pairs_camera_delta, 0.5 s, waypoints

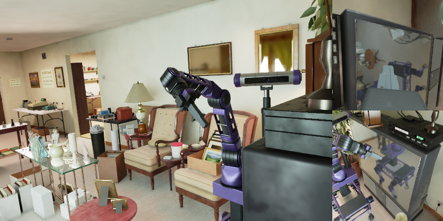R 131 46 903, 46 72 -52, -36 69 62, 0. Camera 1593, -8 -98 -16

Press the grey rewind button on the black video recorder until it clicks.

position x=+41 y=-15 z=-173 rotation rx=-26.7 ry=+8.3 rz=-18.6 grip=+1
